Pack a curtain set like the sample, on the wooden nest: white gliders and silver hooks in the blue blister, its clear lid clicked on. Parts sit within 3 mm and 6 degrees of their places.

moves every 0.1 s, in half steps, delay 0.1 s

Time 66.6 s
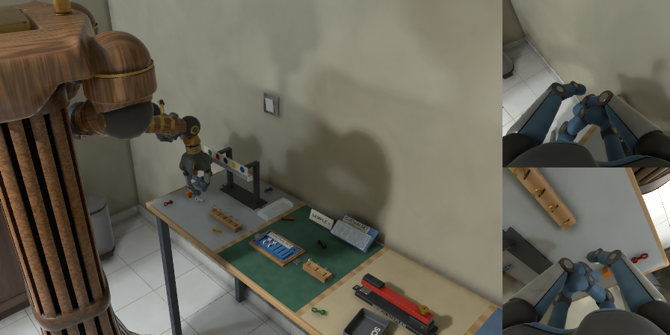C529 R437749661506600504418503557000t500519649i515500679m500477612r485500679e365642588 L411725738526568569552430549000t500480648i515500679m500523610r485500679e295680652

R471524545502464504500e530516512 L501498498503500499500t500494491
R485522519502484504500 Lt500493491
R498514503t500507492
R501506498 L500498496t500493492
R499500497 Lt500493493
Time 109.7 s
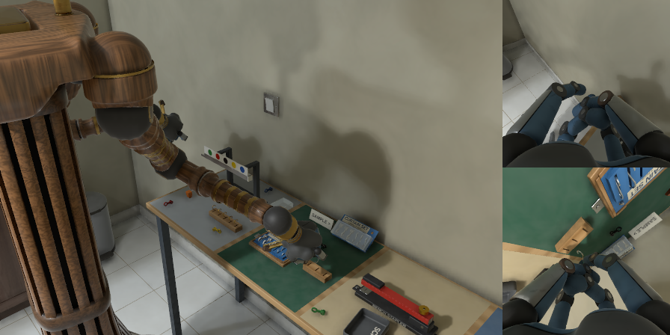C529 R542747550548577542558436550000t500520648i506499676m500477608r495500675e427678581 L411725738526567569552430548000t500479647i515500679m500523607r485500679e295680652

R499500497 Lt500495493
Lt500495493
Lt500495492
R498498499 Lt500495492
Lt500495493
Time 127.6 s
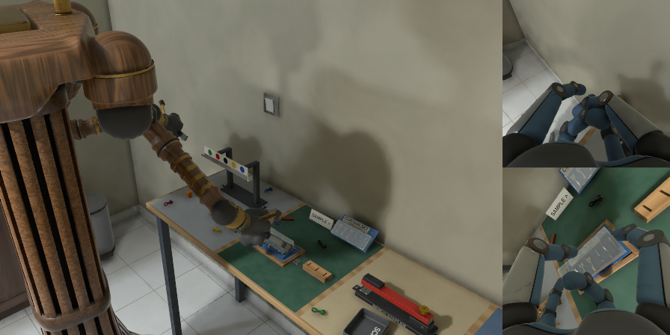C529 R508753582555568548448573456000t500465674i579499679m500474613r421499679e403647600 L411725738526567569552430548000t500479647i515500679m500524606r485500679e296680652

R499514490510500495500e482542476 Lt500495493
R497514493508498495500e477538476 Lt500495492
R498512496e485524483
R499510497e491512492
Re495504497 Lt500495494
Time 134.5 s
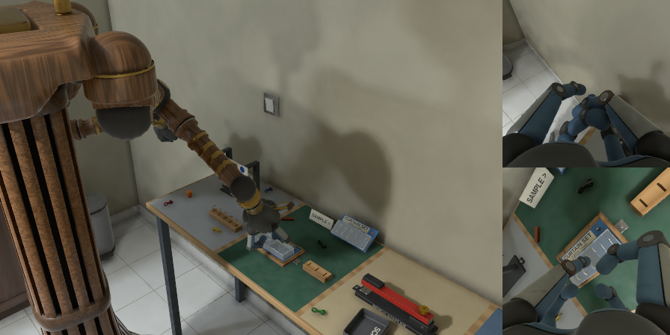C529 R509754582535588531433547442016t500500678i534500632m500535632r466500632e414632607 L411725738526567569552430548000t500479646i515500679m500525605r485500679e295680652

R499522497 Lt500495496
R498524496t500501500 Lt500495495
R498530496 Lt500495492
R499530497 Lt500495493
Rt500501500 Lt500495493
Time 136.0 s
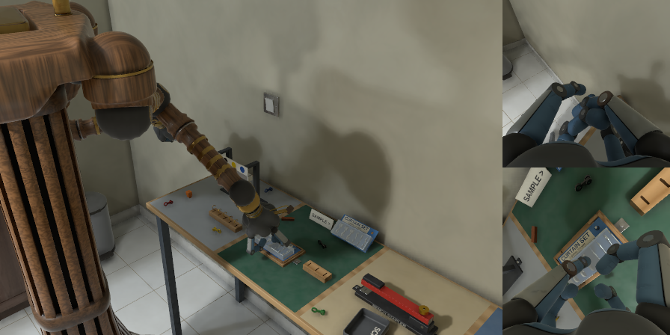C529 R509756582536588531434548442015t500500678i534500632m500534632r466500632e414633607 L412725738526567569552430548000t500479645i515500679m500524605r485500679e296680652

R498504499t500501500 Lt500495493
hold
Lt500495494
hold
Lt500495495
Lt500495495
hold
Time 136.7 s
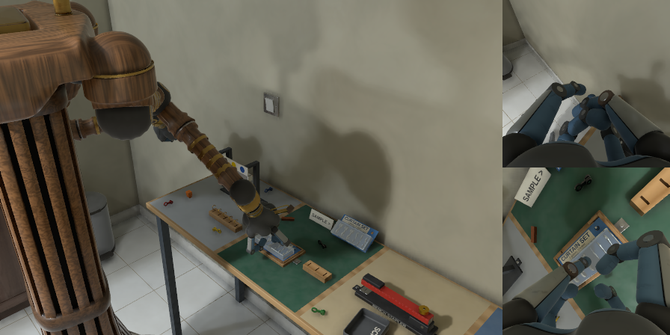C529 R509756582536588531433547442014t500500679i534500632m500534632r466500632e414633607 L411725738526567569552430548000t500479647i515500679m500524605r485500679e296680652

Lt500495492
Lt500495493
Rt500499500 Lt500495493
Lt500495493
hold
R497504501 Lt500495494
hold
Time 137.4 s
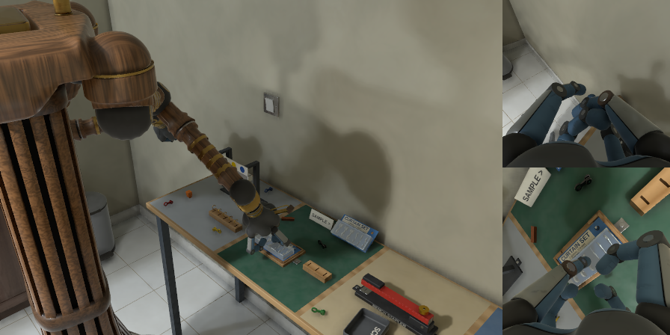C529 R509756582536588531433547442015t500500678i534500632m500534632r466500632e414633607 L411725738526567569552430548000t500479646i515500679m500524605r485500679e296680652

Lt500495495
Rt500501500 Lt500495495
hold
Lt500495492
Lt500495493
Lt500495493
Lt500495493
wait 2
R500494500 Lt500495494
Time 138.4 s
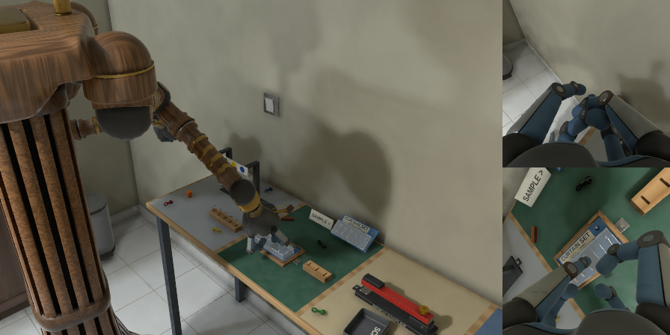C529 R509756582536588531433547442014t500500679i534500632m500534632r466500632e414632607 L411725738526567569552430548000t500479645i515500679m500524605r485500679e296680652

R498480499t500499500 Lt500495495
R494452491501500498500 Lt500495495
R486426484505500496500
R469416466508500491500e452476500 Lt500495492
R455418448512500484500 Lt500495493
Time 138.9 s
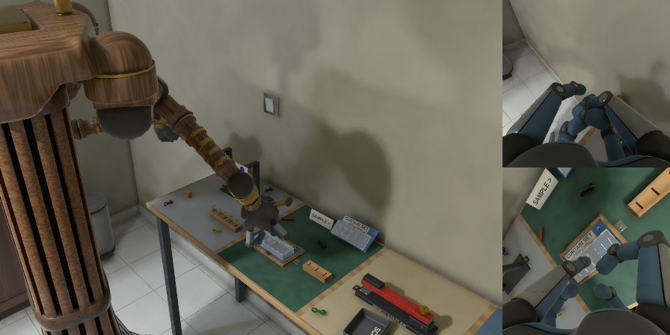C529 R507743581538587533434550443015t500499679i534500632m500534632r466500632e408625608 L411725738526567569552430548000t500479647i515500679m500524605r485500679e295680652

R447420438516500482500t500501500 Lt500495493
R446424437516500482500 Lt500495493
R459442450514500485500
R473462464509498489500 Lt500495494
R487482480
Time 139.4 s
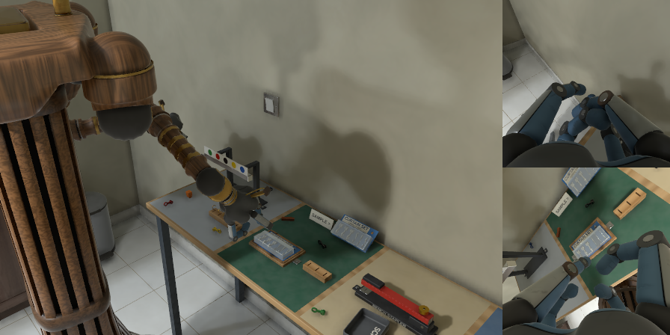C529 R495724567550576542443566451014t500500679i534500632m500534632r466500632e394629605 L411725738526567569552429548000t500479645i515500679m500524605r485500679e296680652

R495494492503500499500 Lt500495495
Lt500495495
hold
Rt500499500m500500501 Lt500495492
Rt500486506i504500512m500503512r496500512 Lt500495493
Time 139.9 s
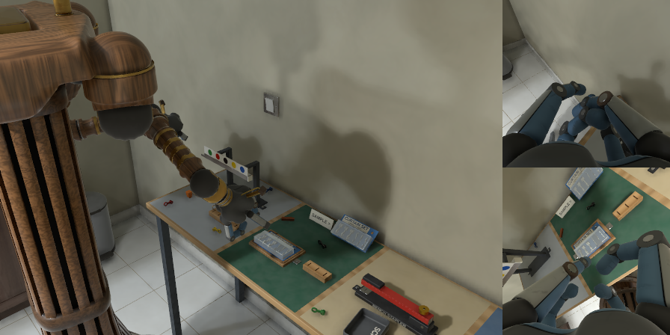C529 R494722565551574544444567451015t500500679i534500632m500534632r466500632e394629605 L411725738526567569552430548000t500479646i515500679m500524605r485500679e296680652

Rt500452513i522500535m500521535r479500535 Lt500495493
Rt500424509i553500546m500553546r447500546 Lt500495493
Rt500414497i566500534m500566534r434500534
Rt500434488 Lt500495494
Rr476500501
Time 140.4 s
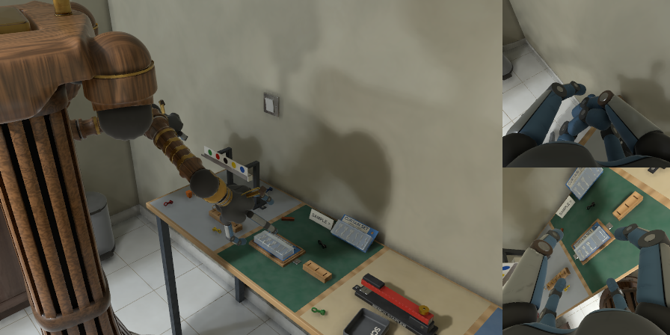C529 R494722565551574544444567451174t500404685i598500681m500598681r402500681e394629605 L411725738526567569552430548000t500479646i515500679m500524605r485500679e296680652

Ri511500498m500512498r488500498 Lt500495495
Rt500496498 Lt500495495
hold
Lt500495492
Lt500506509i502500500m500498528r499500500
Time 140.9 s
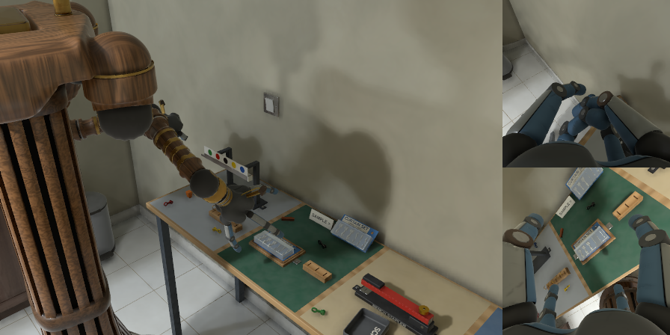C529 R494722565551574544444567451196t500390679i609500679m500610679r390500679e394629605 L411725738526567569552430548000t500479646i515500679m500524605r485500679e296680652

Lt500543533i507500500m500458572r493500500
Lt500541530i513500500m500451571r487500500
Lt500535516i515500500m500445557r482500501
Lt500522503i516500500m500461520r481500500
Lt500521502i517500501m500476505r483500500
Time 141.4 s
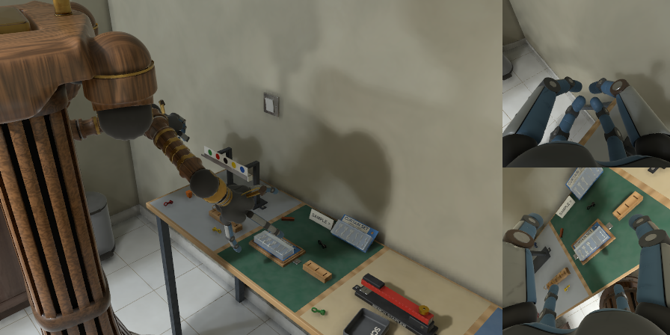C529 R494722565551574544444567451196t500390679i609500679m500610679r390500679e394629605 L411725738526567569552430548033t500527678i529500678m500475677r469500679e296680652

Lt500521501i519500501m500480502r482500500
Lt500521499i520500500m500480501r481500500
Lt500519499i521500500m500478501r480500500
Lt500518500i521500500m500477501r480500500
Lt500519500i520500500m500477500r481500500
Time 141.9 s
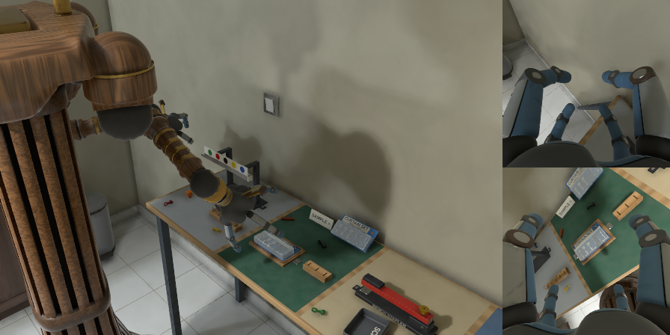C529 R494722565551574544444567451196t500390679i609500679m500610679r390500679e394629605 L411725738526567569552430548095t500559679i558500679m500444679r441500679e296680652

Lt500519500i520500500m500478500r481500500
Lt500519500i519500500m500480500r481500500
Lt500516500i519500500m500481500r481500500
Lt500515500i518500500m500481500r481500500
Lt500517500i518500499m500481499r482500499
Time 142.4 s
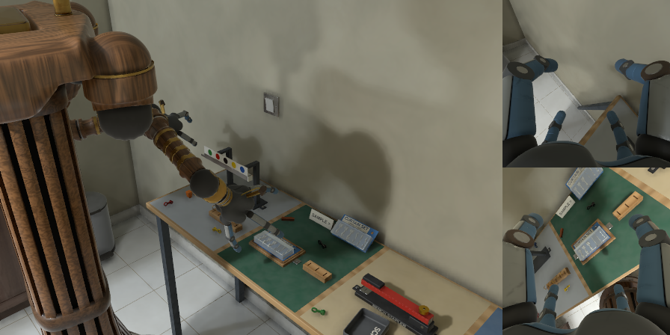C529 R494722565551574544444567451196t500390679i609500679m500610679r390500679e394629605 L411725738526567569552430548154t500587679i587500680m500413680r412500680e296680652

Lt500518500i518500499m500482499r482500499
Lt500515500i517500499m500484499r483500499
Lt500508501m500491500r489500500
Lt500505500m500495500
hold
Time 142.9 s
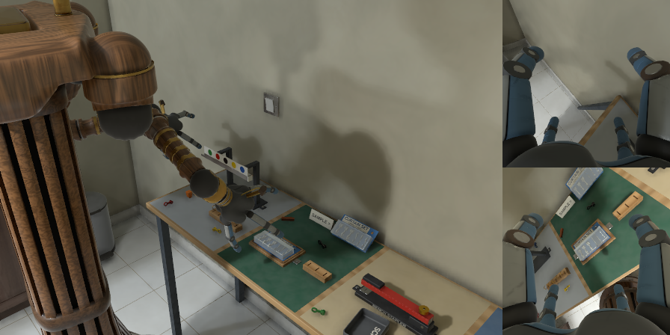C529 R494722565551574544444567451196t500390679i609500679m500610679r390500679e394629605 L411725738526567569552430548195t500607680i610500678m500391679r390500679e296680652

Lt500503499
hold
hold
hold
Lt500499500
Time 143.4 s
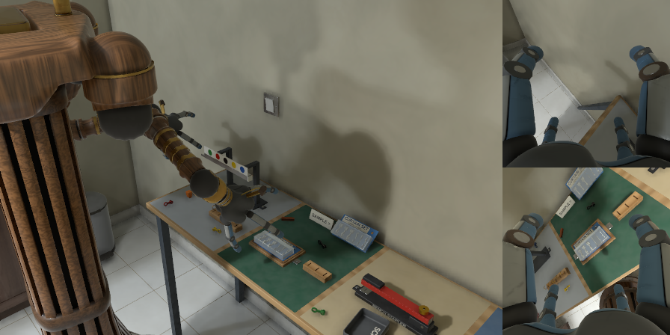C529 R494722565551574544444567451196t500390679i609500679m500610679r390500679e394629605 L411725738526567569552430548195t500610679i610500678m500390679r390500679e296680652

hold
hold
hold
hold
hold
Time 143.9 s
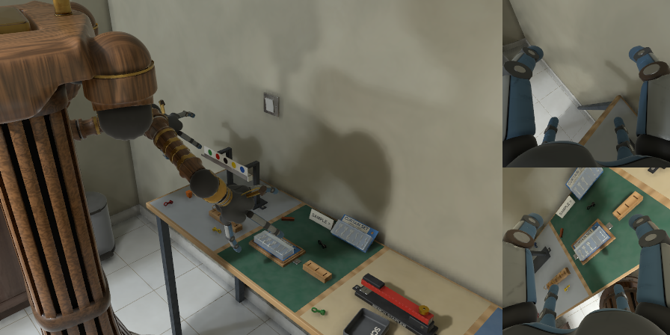C529 R494722565551574544444567451196t500390679i609500679m500610679r390500679e394629605 L411725738526567569552430548195t500609679i610500678m500390679r390500679e296680652

done
